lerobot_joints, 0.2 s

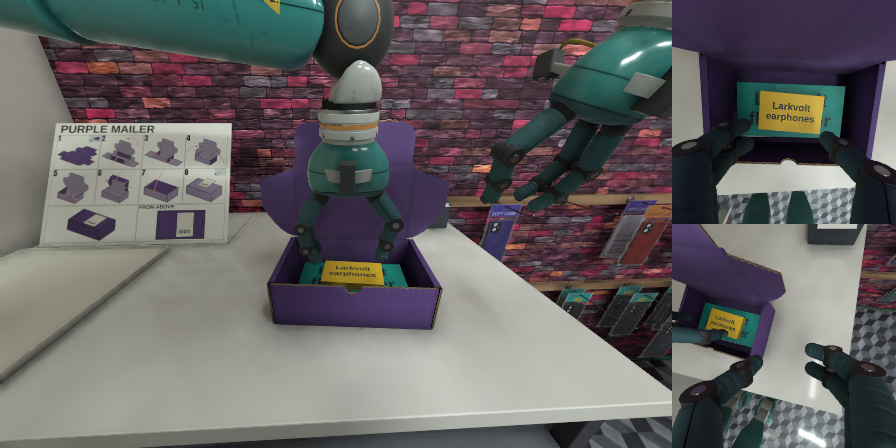R joints 73 72 -54 118 -97 74 -45, 473 -189 181, 31 24 -92, 32 -94 -13, 46, tips 0 -32 145, 12 31 146, -12 31 147. L joints 92 34 -78 94 -101 82 -10, 474 8 97, 16 0 -99, 1 -100 1, 74, tips 0 48 146, 12 -44 147, -12 -41 147. Torso joints 480. Base. Camera 201 5 251, 92 6 -39, 7 -100 0
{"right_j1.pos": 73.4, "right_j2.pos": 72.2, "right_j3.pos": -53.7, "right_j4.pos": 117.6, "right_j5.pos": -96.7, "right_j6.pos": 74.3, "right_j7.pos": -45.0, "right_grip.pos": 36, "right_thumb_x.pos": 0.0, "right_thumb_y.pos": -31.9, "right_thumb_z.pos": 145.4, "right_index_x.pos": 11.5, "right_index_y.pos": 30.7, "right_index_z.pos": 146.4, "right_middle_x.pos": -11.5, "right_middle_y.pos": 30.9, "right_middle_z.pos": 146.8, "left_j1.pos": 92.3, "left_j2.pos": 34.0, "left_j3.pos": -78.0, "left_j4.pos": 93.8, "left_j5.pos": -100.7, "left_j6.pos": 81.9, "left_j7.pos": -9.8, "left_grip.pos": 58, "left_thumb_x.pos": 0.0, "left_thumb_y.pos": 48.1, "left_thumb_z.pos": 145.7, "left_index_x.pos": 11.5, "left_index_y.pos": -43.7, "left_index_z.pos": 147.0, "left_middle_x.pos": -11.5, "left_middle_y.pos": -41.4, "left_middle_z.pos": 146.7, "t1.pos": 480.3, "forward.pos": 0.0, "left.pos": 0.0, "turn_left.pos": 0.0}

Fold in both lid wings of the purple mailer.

{"right_j1.pos": 79.5, "right_j2.pos": 65.1, "right_j3.pos": -54.4, "right_j4.pos": 110.2, "right_j5.pos": -95.1, "right_j6.pos": 78.3, "right_j7.pos": -54.5, "right_grip.pos": 37, "right_thumb_x.pos": 0.0, "right_thumb_y.pos": -32.3, "right_thumb_z.pos": 145.0, "right_index_x.pos": 11.5, "right_index_y.pos": 31.1, "right_index_z.pos": 146.4, "right_middle_x.pos": -11.5, "right_middle_y.pos": 31.3, "right_middle_z.pos": 146.1, "left_j1.pos": 92.8, "left_j2.pos": 42.4, "left_j3.pos": -75.7, "left_j4.pos": 103.2, "left_j5.pos": -99.7, "left_j6.pos": 81.7, "left_j7.pos": -13.3, "left_grip.pos": 46, "left_thumb_x.pos": 0.0, "left_thumb_y.pos": 41.1, "left_thumb_z.pos": 145.7, "left_index_x.pos": 11.5, "left_index_y.pos": -32.7, "left_index_z.pos": 147.0, "left_middle_x.pos": -11.5, "left_middle_y.pos": -31.4, "left_middle_z.pos": 146.7, "t1.pos": 480.4, "forward.pos": 0.0, "left.pos": 0.0, "turn_left.pos": 0.0}
